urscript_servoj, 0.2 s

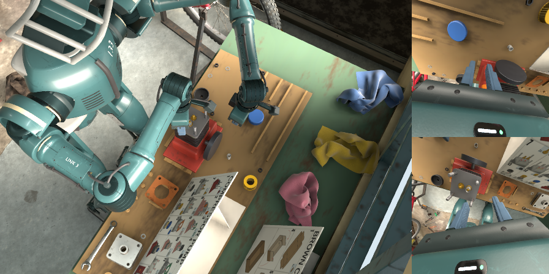R joints 100 12 -83 105 -78 95 -116, 352 30 265, 0 1 -100, 50 -87 -1, 52. L joints 100 36 -113 92 106 -80 51, 461 180 133, -17 1 -99, -2 -100 -1, 25. Torso joints 387. Base. Camera 750 -527 1696, -20 35 -91, 87 48 -1
servoj([1.7466, 0.2042, -1.4538, 1.8239, -1.3682, 1.6596, -2.0256]) # right
rq_move(134) # right
servoj([1.7503, 0.6299, -1.9638, 1.6108, 1.8420, -1.3924, 0.8845]) # left
rq_move(198) # left
set_torso([0.387])
set_base([0.000, 0.000, 0.0000])

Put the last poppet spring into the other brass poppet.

servoj([1.7507, 0.3840, -1.4645, 1.9662, -1.3533, 1.6357, -1.6917]) # right
rq_move(51) # right
servoj([1.6482, 0.4127, -1.9429, 1.3675, 1.8973, -1.4066, 0.8578]) # left
